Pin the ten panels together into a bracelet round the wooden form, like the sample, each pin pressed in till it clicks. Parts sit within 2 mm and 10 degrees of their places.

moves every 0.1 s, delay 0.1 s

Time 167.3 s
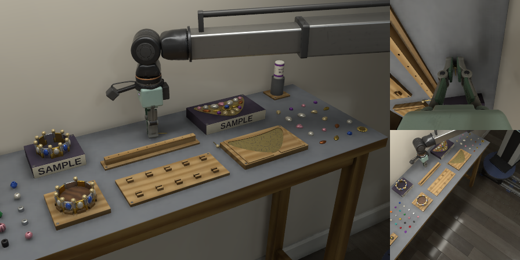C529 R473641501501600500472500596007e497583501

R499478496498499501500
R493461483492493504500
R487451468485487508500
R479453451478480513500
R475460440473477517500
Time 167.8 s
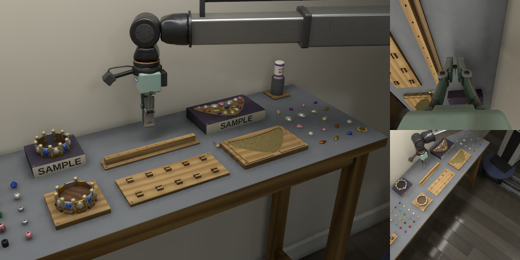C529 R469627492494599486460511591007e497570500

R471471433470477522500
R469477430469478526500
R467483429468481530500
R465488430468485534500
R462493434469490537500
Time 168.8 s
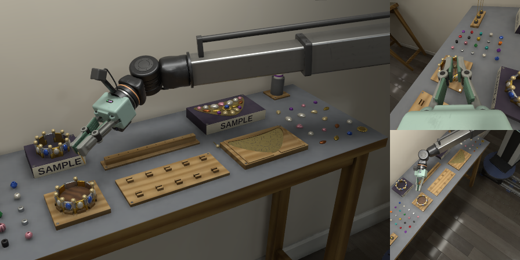C529 R438618440440525424422504563007e497600485

R482524492493512513500
hold
hold
hold
hold
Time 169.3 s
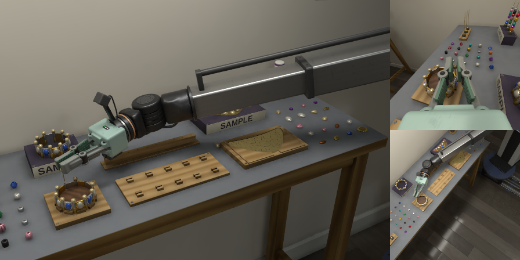C529 R434624438430513430429500571007e498612481

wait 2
R500501500
R499503500501500499500
R499506500
R500509500
R500514500500500500500
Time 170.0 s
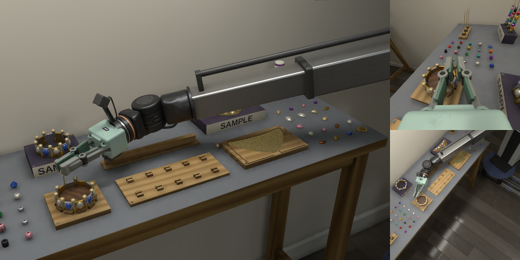C529 R434626438430515430429500571007e498613481

R500516500
R500513500
hold
hold
hold
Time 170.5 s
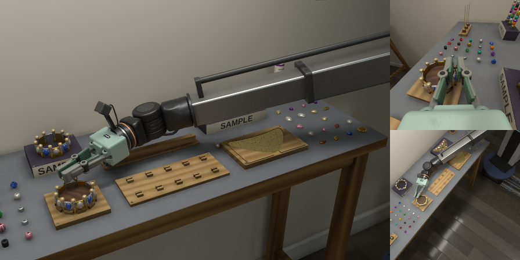C529 R434629438430514430429500571007e498616481

R499503500501500499510
R500503500501500499507
hold
R500501500500500500500
R500495500
R500489500
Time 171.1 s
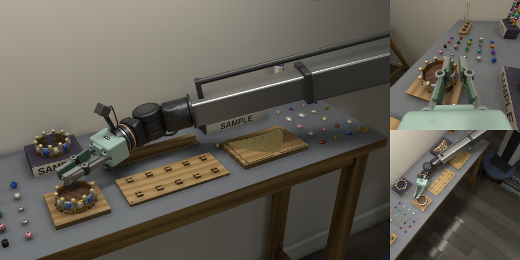C529 R434630438430514430429500571014e498617481

R499486499500499499500
R500489499502497498500
R499495500502496498500
R499499500502497498500
hold
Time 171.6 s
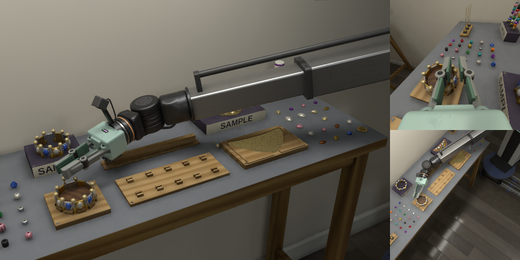C529 R433626438433517428427500568014e496612482

hold
R500501500500500500485
hold
hold
hold
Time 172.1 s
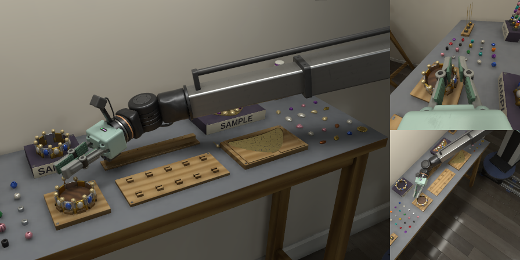C529 R433626438433518428427500568000e496612482

hold
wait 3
R500503500
R500509500
R500515500
R500518500
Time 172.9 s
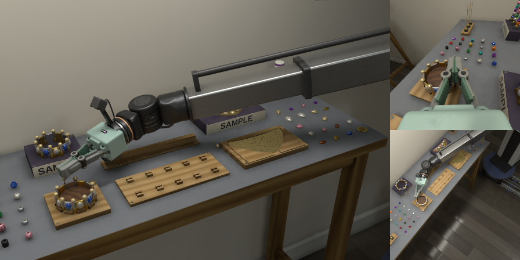C529 R434628438433517428427500568000e496613482

R500519500
R499515500
hold
hold
R500504500
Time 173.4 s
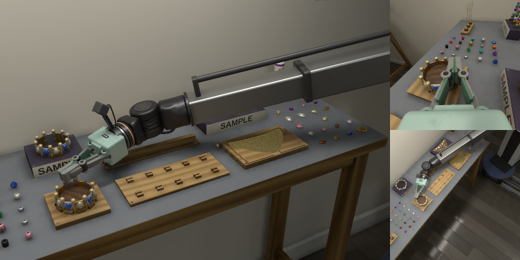C529 R434630438433515428427500568000e496617482

R502497501504499499500
R517494511511493500500
R534492524519486503500
R551494536526480504500
R559500541531477504511
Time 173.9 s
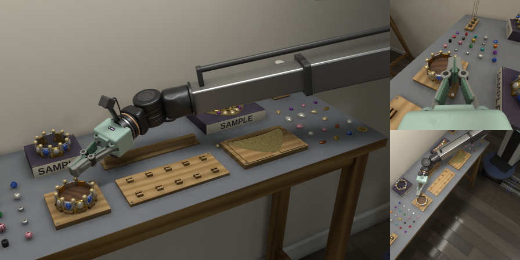C529 R443628444442527424419487557000e500608489

R562504542533476502500
R564505543534477500500
R564506543535478499500
R564506542536479497500
R564507542536480495500
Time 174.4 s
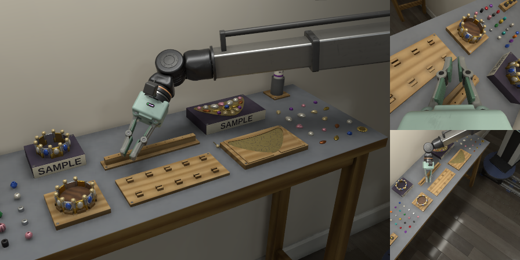C529 R469630462466564431407467516011e514591501

R564507541536481493500
R564508541536483492500
R564508540537485491500
R564509540537487489500
R562509538536489489500
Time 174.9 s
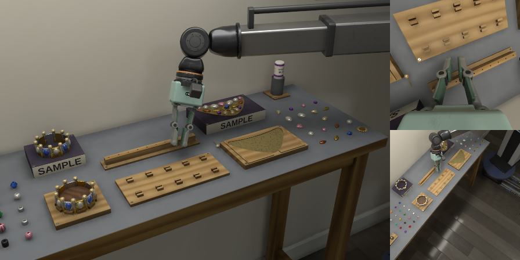C529 R496634479487594467404480479011e528579498

R554509533532492490500
R543509526526494491500
R527506516516497494500
hold
R504501502503500499500
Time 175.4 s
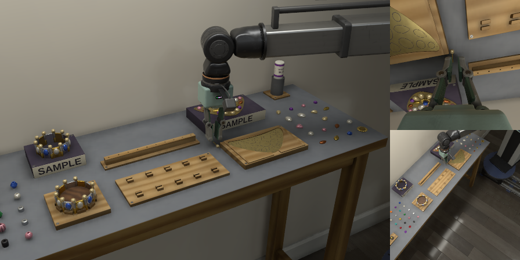C529 R513637489499600499405499468011e538579492

hold
hold
hold
R500503500
R500507500501499500500
R500512500
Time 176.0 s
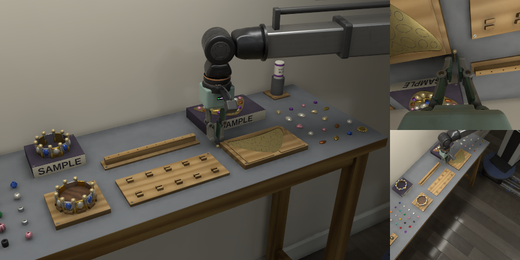C529 R513638489500600500405500468011e538579491

R500514500
R500511500
hold
hold
R500501500500500500494
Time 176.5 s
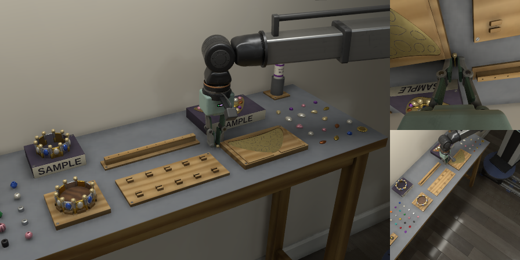C529 R513641489500600501406500467011e538583491

R500501500500500500495
R500501500500500500495
R500500500500500500493
R500500500
hold
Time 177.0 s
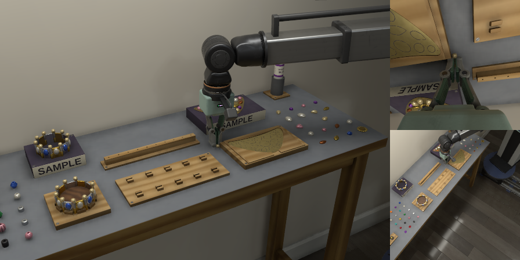C529 R513641489500600501406500467001e538583491

hold
hold
R499492500
R496483502
R478477509
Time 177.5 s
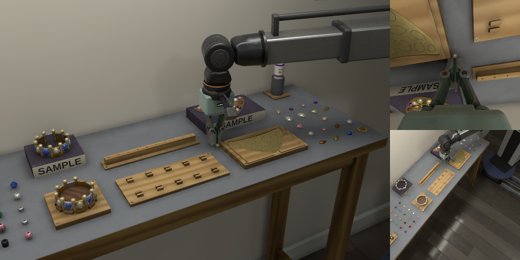C529 R513639489500600501406500467001e538581491

R458477517
R441483524
R433491527
R431499529500499500500
R432506528
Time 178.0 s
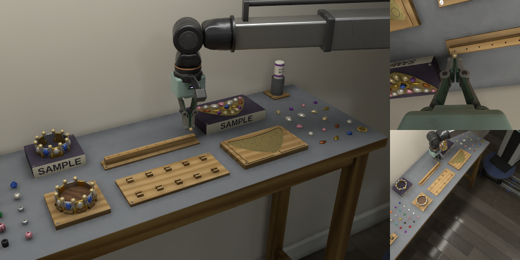C529 R490633498500600501406500467001e515575499

R444514523
R458518517
R476515509
hold
hold
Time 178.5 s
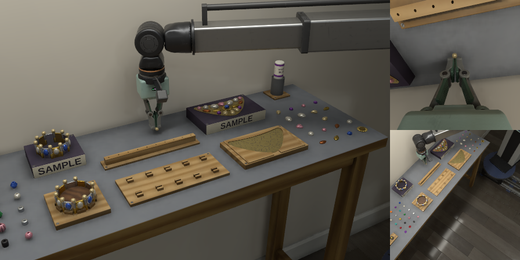C529 R473638505500600501406500466001e498580505

R500500501
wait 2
R500501500
R501502500
R501504499
R500506500
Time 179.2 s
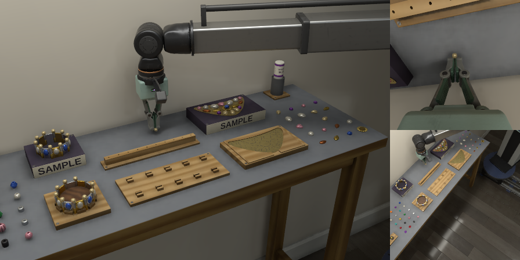C529 R473639505500600501406500466001e499581505

R500506500
R500506500
hold
hold
hold
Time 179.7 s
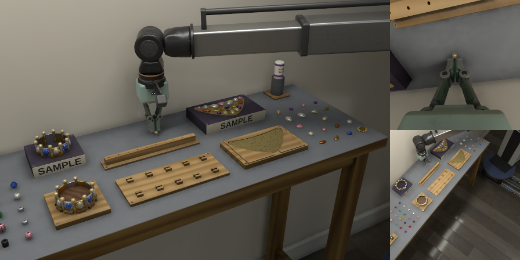C529 R474641505500600501406500466001e499583505

hold
R500500500500500500510
R500500500500500500503
hold
hold
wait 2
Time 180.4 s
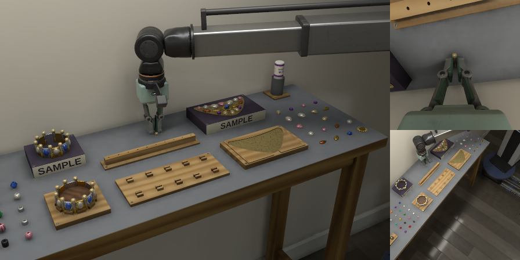C529 R474641505500600501406500466008e499583505

hold
R504492488500498500500
R508484479499497500500
R509484479
R506490487499498500510
R502498496
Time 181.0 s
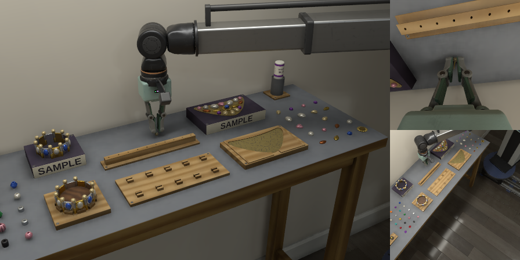C529 R476637499500600500407500463008e501579500

R500500499500500500500
hold
hold
hold
R499501499500508500500
R499504498499515500500
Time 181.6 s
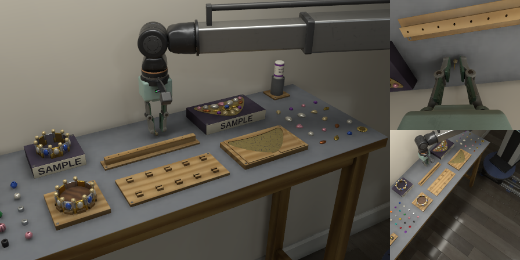C529 R476637499500600500407500464018e501579500

R499510498499514500500
R500516499
R500513500
R500508500
hold
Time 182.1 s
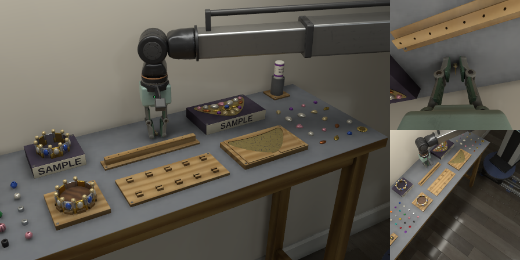C529 R476641499500600499403500477018e501583500

hold
R500501500500500500482
hold
hold
hold
